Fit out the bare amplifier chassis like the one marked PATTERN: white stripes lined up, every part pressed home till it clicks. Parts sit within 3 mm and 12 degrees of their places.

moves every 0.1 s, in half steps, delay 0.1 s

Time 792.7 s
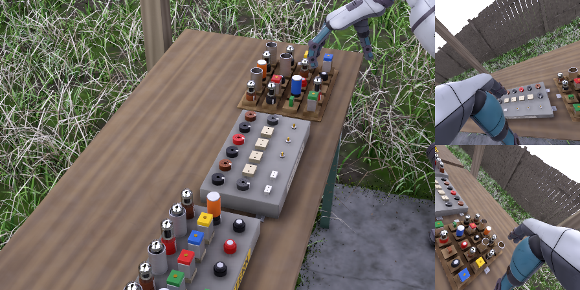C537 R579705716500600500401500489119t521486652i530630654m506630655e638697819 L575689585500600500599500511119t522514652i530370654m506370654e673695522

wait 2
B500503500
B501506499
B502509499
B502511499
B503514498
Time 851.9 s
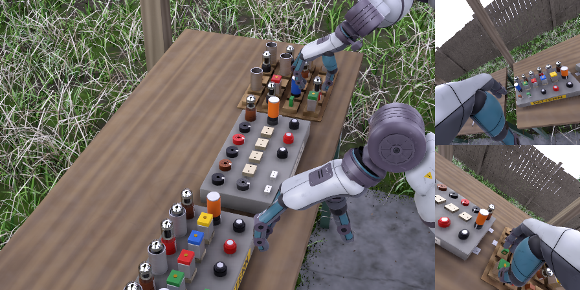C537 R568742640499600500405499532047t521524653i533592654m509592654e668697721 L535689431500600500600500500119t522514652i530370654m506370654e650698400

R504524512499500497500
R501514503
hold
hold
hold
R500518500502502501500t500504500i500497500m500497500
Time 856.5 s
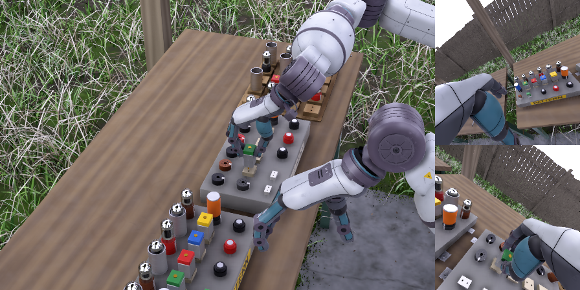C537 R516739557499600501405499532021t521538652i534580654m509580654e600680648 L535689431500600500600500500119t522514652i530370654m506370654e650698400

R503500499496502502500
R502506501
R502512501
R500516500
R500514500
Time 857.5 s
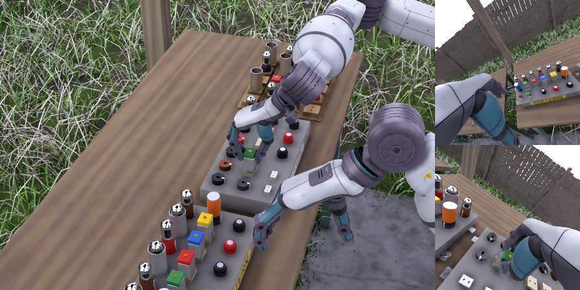C537 R517742557498600499406499533021t521538652i534580654m509580654e600682650 L535689431500600500600500500119t522514652i530370654m506370654e650698400

R501526498
R501534498
R501538498
R501540498
hold
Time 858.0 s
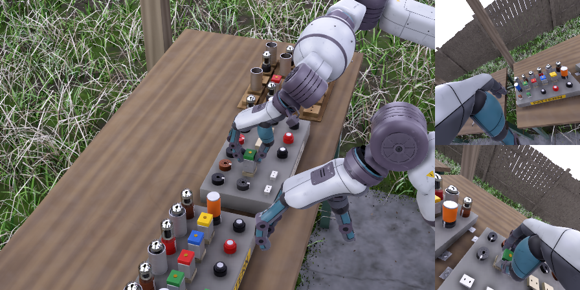C537 R517743557497600499406497533021t521539652i534580654m509581653e600683650 L536688431500600500600500500119t522514652i530370654m506370654e650698400

R501540498
hold
hold
R501518498
R501498498
R501494498
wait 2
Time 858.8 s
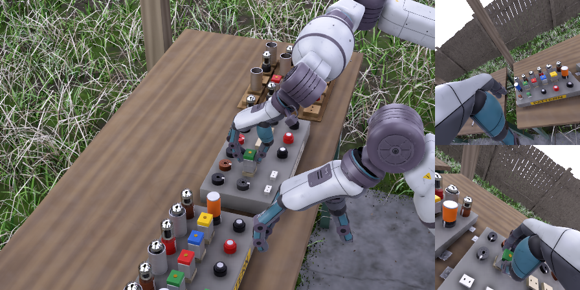C537 R517743557499600499406499533021t521539652i534580654m509581654e600683649 L535689431501600500600499500119t522514652i530370654m506370654e650698400

hold
Rt504528490i498485496m499485495
R501498498t501510498i499495499m500495499
Rt500499500i500500499m500500499
R501498498i500501500m500500499
R501484498m500500499
R502466501t500499500i500501500m500501500
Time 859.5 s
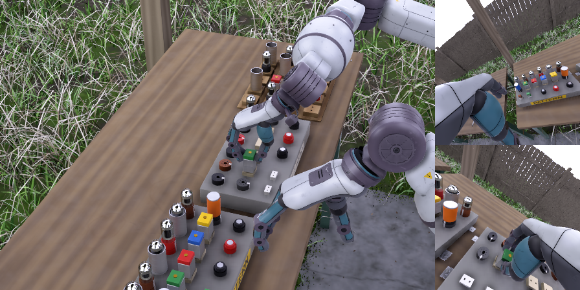C537 R517743557498600499406499533026t521537653i534583654m509583654e600683649 L535689431500600500600500500119t522514652i530370654m506370654e650698400

R503442507500502500500t500497500i500502500m500502500
R506432520500504500500t500491500i500507500m500507500
R511442554500508500500t500489500i500510500m500509500e523470535
R516464588500514500500i500507500e535476564
R521484607501516498500i500502500m500502500
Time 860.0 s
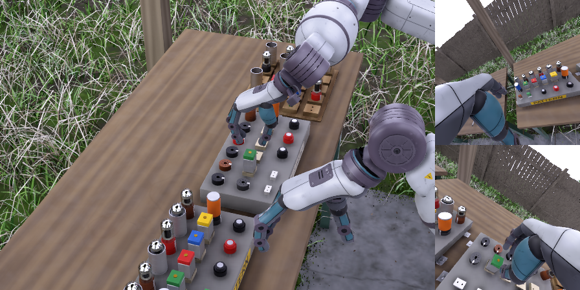C537 R519729564498600499407499537044t521527653i534591654m509591654e605676657 L535689431500600500600500500119t522514652i530370654m506370654e650698400

R523490611501516498500
R522496610501516498500
R523498608501518498500
R523502608501518498500t501499501
R523504608499516497500e548506570
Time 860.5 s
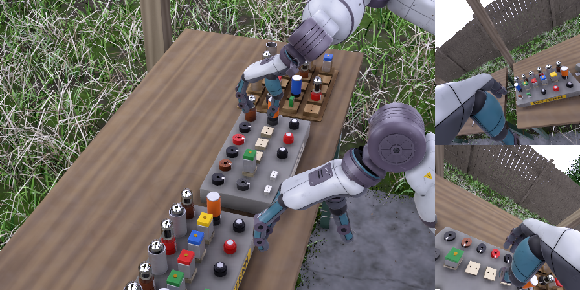C537 R525727593498600499414499551046t521525653i534592655m509592654e616677677 L535689431500600500600500500119t522514652i530370654m506370654e650698400

R522506610499516497500e551504567
R523508608501516498500
R523512608501518498500
R522514605501518498500
R521516607501516498500
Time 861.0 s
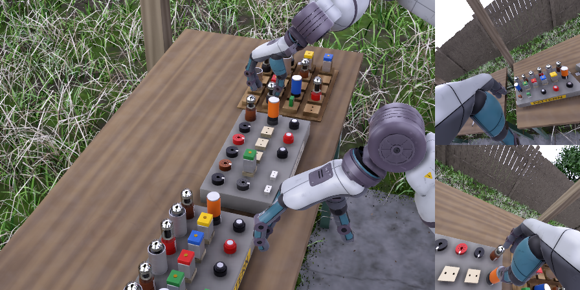C537 R531729621499600499423500563047t521524653i534592655m509592654e630681694 L535689431500600500600500500119t522514652i530370654m506370654e650698400

R520520604501516498500e551516550
R520524597501514498500
R517526583500514500500
R514532565500510500500
R511532547503508499500
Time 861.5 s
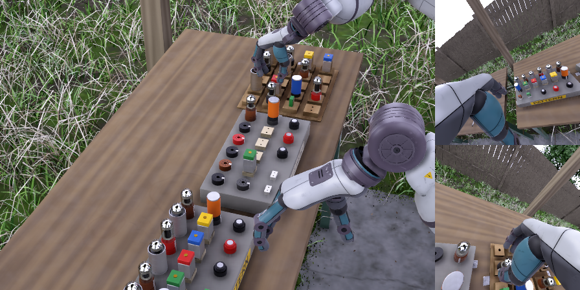C537 R537735646499600499432501573047t521524653i534592655m509592654e642686705 L535689431500600500600500500119t522514652i530370654m506370654e650698400

R506528528503504499500
R503524514
R500514504
hold
R500500500500502500500
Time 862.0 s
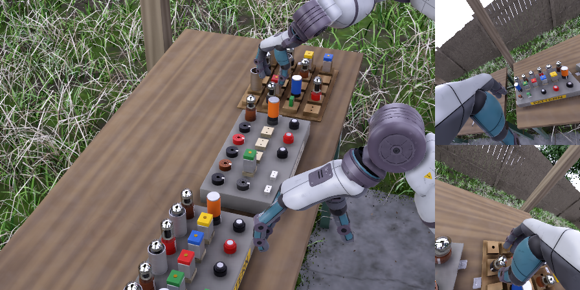C537 R538741651500600500434500575047t521524653i534592655m509592654e644689707 L535689431500600500600500500119t522514652i530370654m506370654e650698400

hold
R500500500500500500500
R498502499t500502500i500499500m500499500
R498522499t500506500i500495500m500496500
R498542499t500509500i500492500m500492501
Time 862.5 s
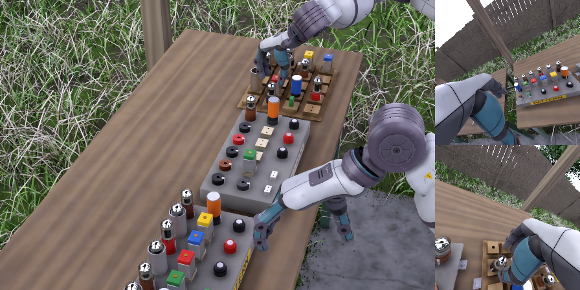C537 R538742651500600499434500575043t522526653i534590655m509590654e643690707 L535689431500600500600500500119t522514652i530370654m506370654e650697400

R498548499t500511500i500490500m500490501e497512501
R498538499t500511500i500489500m500489500e498504499
R500522500t500503499i500498500m500498499
R502510501t501516495i499493498m500492497
R500504500t503530489i498487495m499486494
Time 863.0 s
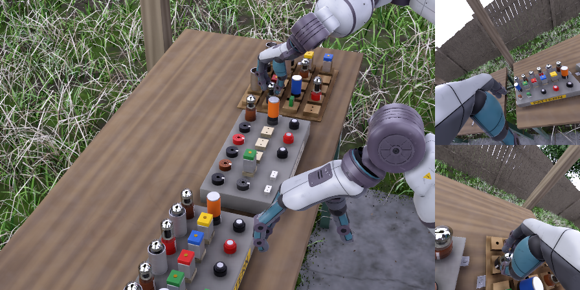C537 R538750651500600500434500575021t522538653i534579654m509580654e643691707 L535689431500600500600500500119t522514652i530370654m506370654e650698400

Rt504533487i497483494m499483493
Rt502525491i498487496m499487495
hold
Rt502526491i498486496
R500500500t503530488i498484495m499485494
R500490500t504534486i497482494m499483493
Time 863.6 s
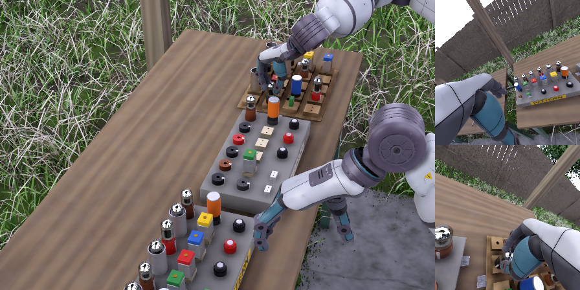C537 R538751651500600500434500575018t522540652i534578654m508579654e643691707 L535689431500600500600500500119t522514652i530370654m506370654e650698400

R500476500t503533486i497483494
R500450500t502526490i498486495m500487494
R499428497500498500500t502523492i498487496m500488495
R494406487500496500500
R487400471501492498500i498488496m500489495e487456480
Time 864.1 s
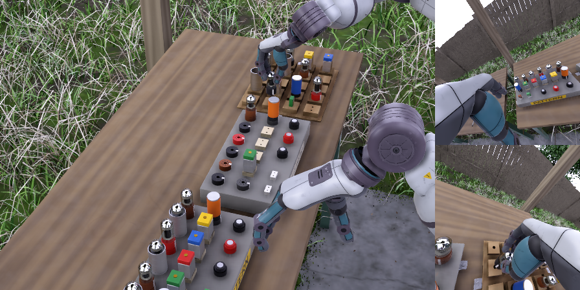C537 R537736650500600499433500574018t522540652i533578654m508579654e643687706 L535689431500600500600500500119t522514652i530370654m506370654e650698400

R479408447503486499500
R471422426502480501500
R467444409500476500500
R462460401500474500500
R460476398500474500500e450472443
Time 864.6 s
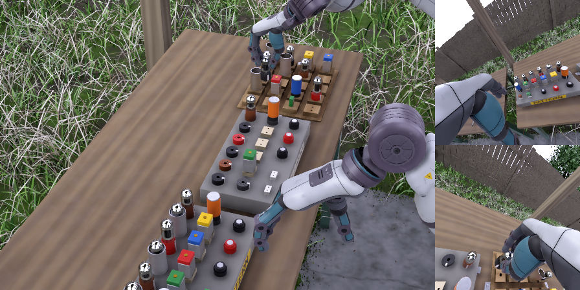C537 R530718631500600500421500561018t522540652i534578654m508579654e633678695 L535689431500600500600500500119t522514652i530370654m506370654e650698400

R459484395500472500500t502528489i498485495m500486494
R459492392499472502500t503532487i497483494m500484493
R459500392499472502500t503535485i497481493m499482492
R459506395499472502500
R459510395499472502500
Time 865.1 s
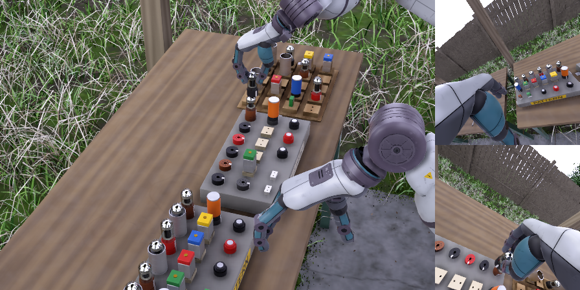C537 R519716603500600501408500539018t522540652i534578654m508579654e619674679 L535689431500600500600500500119t522514652i530370654m506370654e650698400

R459516395497472501500e455502437
R459520395497470501500t503533486i497482493m500483493
R459524395499470502500
R459528395499472502500t503532487i497483494m499484493
R458530397499474502500
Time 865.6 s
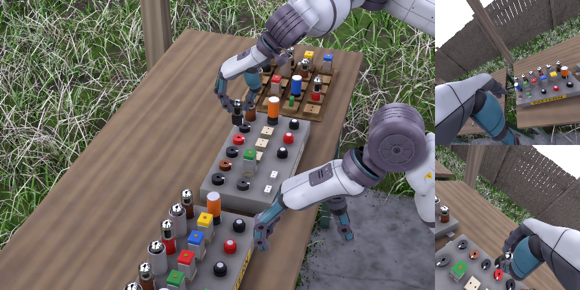C537 R508721575501600500401501514018t521540652i534578654m509579654e607677661 L535689431500600500600500500119t522514652i530370654m506370654e650698400

R461534400499474502500t503531487
R465534408499476502500
R470536420499478502500e471522440
R473534437499482502500e480516452
R480532452499486502500
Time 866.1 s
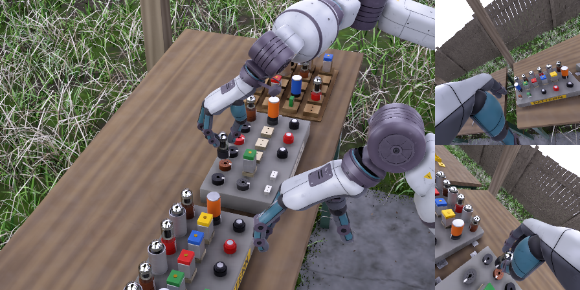C537 R499730553501600501400501493018t521541652i533578654m508579654e598682644 L535689431500600500600500500119t522514652i530370654m506370654e650698400

R486526470499492502500
R493524484499496502500t503528489i498484494m500485494
R497514493t502522493i498487496m500489496
Rt501520493i498488496
Rm500489496
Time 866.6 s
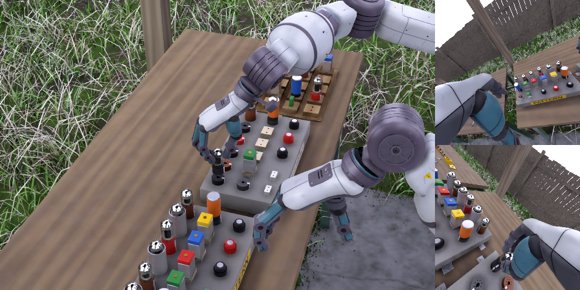C537 R496734548500600500401500489018t521540652i533578654m508579654e596685640 L535689431500600500600500500119t522514652i530370654m506370654e650698400

hold
Rt502523492i498487496
R499500502497498501500m500488496
R500502504496498502500t502524492
R500508504m500488495
R501514503499500502500
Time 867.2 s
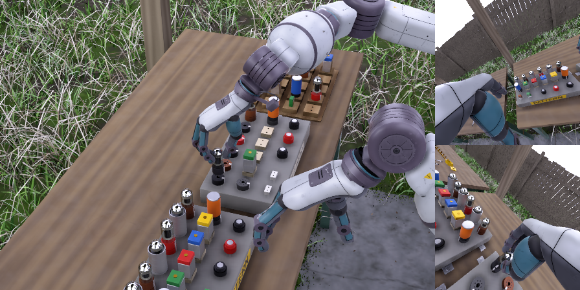C537 R496735548499600499401499488018t521540652i533578654m509579654e596686642 L535689431500600500600500500119t522514652i530370654m506370654e650698400

R500518500
R500518500
R500512500
R500508500t502525491i498487495
Rt503529489i498485494m499486494
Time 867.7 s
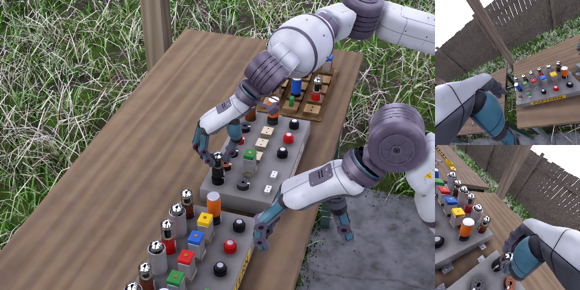C537 R496737548498600498401498488018t521540652i533578654m509579654e596687642 L535689431500600500600500500119t522514652i530370654m506370654e650698400

Rt503533486i498483493m499484493
R500508500t504535485i497482493m499483493
R501516498
R501526498
R501534498
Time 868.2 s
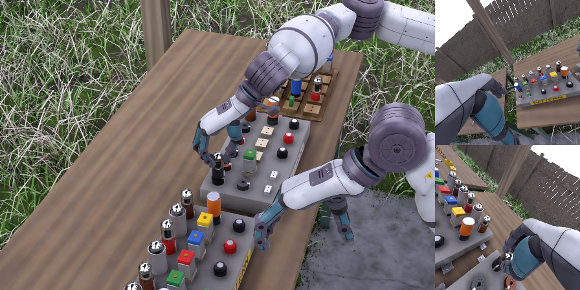C537 R497738548498600498401498488018t521541652i533578654m508579654e596688643 L535689431500600500600500500119t522514652i530370654m506370654e650698400

R500540500
R498546499t505535485i498482494m500483492
R497546498
R498542499
hold
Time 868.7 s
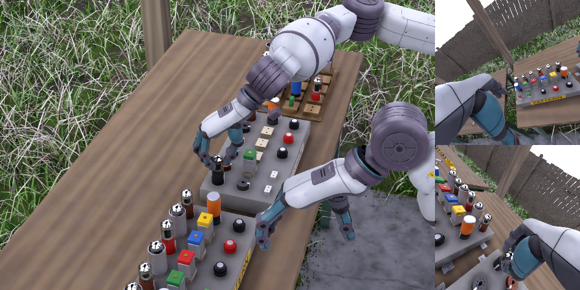C537 R497740548497600498401496488017t521542652i534579654m508580653e596689643 L536688431500600500600500500119t522514652i530370654m506370654e650698400

hold
R498518499
R498498499
R497494498
hold
hold
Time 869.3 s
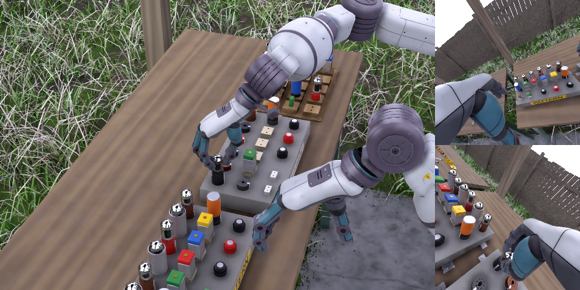C537 R497740548498600499401498488018t522541652i534579654m508580653e596688643 L535689431501600500600499500119t522514652i530370654m506370654e650698400

hold
Rt503527490i498486496m500486495
R500498500t501509498i499495499m500495499
Rt500499500i500501500m500501500
R500498500
R500486500t500500499m500501499
R500466500i500501500
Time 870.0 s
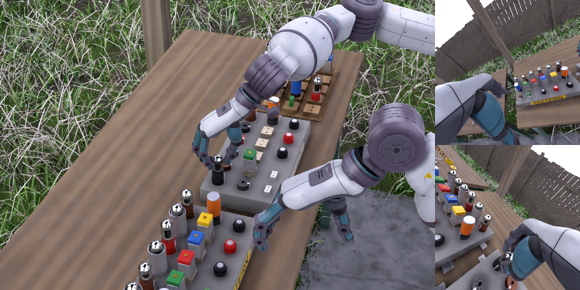C537 R496739548498600498401498488022t521538652i534581654m508581654e596688642 L535689431500600500600500500119t522514652i530370654m506370654e650698400

R500438500t500499500i500503500m500503500
R504426505t500492500i500508500m500507500
R521452534500504500500t500491501i500506500m500506501
R536492567500510500500i500503500
R545532587501512498500m501500501
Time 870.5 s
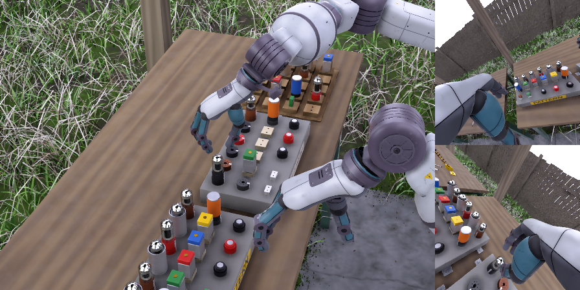C537 R499726552498600499401498490036t521531652i534587654m508588654e600682649 L535689431500600500600500500119t522514652i530370654m506370654e650698400

R545552587501512498500e531510583
R543560576499512497500e531514576
R537556565499510497500
R530548554501508498500
R525540544501506498500
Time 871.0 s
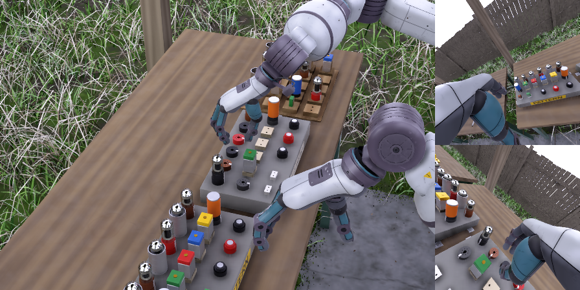C537 R510739572498600498400498500038t521529653i534587654m509587655e607686668 L535689431500600500600500500119t522514652i530370654m506370654e650698400

R519528530501504498500
R511520521
R505510510500502500500
hold
hold
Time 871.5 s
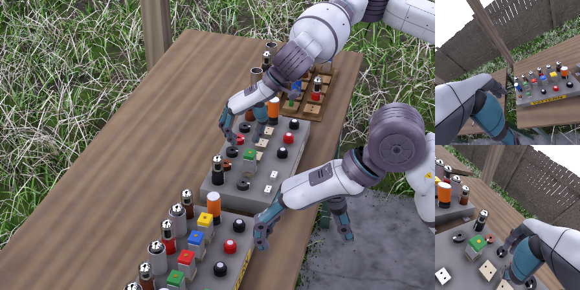C537 R514745579498600499400498503038t521529653i534587654m509587655e610689672 L535689431500600500600500500119t522514652i530370654m506370654e650698400

hold
Rt500498501i499502501m500499499
Rt500489502i498513503m499489493
Rt500475502i494525502m498474474
Rt501469500i494533499m498473456
Rt501470497i491528496m500482452
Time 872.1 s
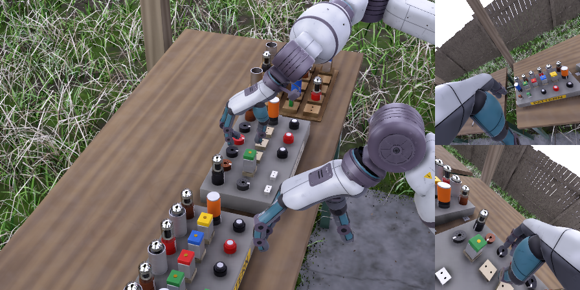C537 R514745578498600499400498504055t521512655i530607657m508566636e610689672 L535689431500600500600500500119t522514652i530370654m506370654e650698400

Rt500480497i494516496m501494468
Ri495506498m501499486
Rm501499495
hold
R502492501t500505501i500497501
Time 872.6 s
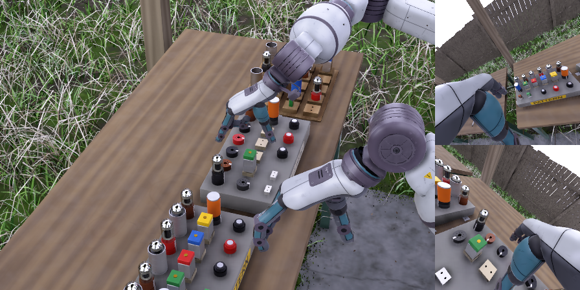C537 R514745578498600499400498503085t521486652i522628653m509555594e610688672 L535689431500600500600500500119t522514652i530370654m506370654e650698400

R502476504t500508501i500493501
R508460514500502500500t500511501i500491501
R514452530500504500500t500511500i500491500
R524452545501508498500t500510500i499494498
R530456554501508498500t500510500
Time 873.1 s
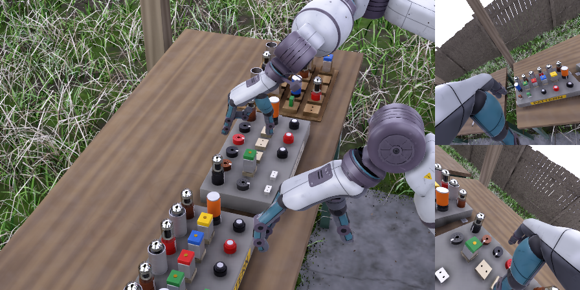C537 R516736583498600499400498505063t521500653i522614656m509554593e613685676 L535689431500600500600500500119t522514652i530370654m506370654e650698400

R534466559501510498500t500510500i500496499e538482545
R534474563500510500500t500511500i500493500e542484547
R535478564501510498500t500511500i500490500
R536484567501510498500t500511500i500489500
R536488567501510498500t500510500i500490500
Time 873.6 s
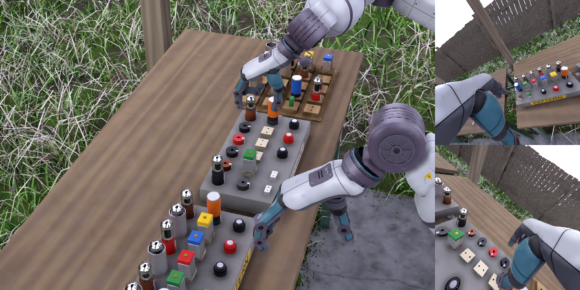C537 R525728599499600499401499514042t521516653i521603654m509554593e624682688 L535689431500600500600500500119t522514652i530370654m506370654e650698400

R538494568501510498500t500509500i501490500
R537496565501510498500t500508500i501490500
R536500567501510498500t501500500i500497500
R536504567501510498500t501513497i502485497m500500497e547504541
R538508568501510498500t500499500i500499500m499500500
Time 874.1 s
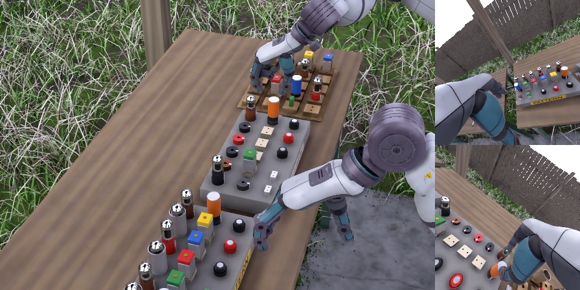C537 R535727616499600500403499523025t522527653i522590654m509554593e637684701 L535689431500600500600500500119t522514652i530370654m506370654e650698400

R539512566501510498500t499501501i500498501
R537518565501510498500t500508499i501492499m500500499
R534522563501510498500t500499500i500501500m500500501
R534528563499510497500t500498500i500502500m500500501
R534536559499510497500i499505501m500500501
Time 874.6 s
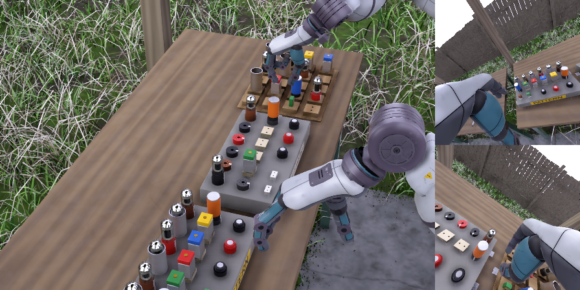C537 R545732633500600500405500532015t522533652i523583654m508554593e650690711 L535689431500600500600500500119t522514652i530370654m506370654e650698400

R532544555501508498500e546520528
R525550546502506501500
R520552536500506500500
R513550525
R508544514
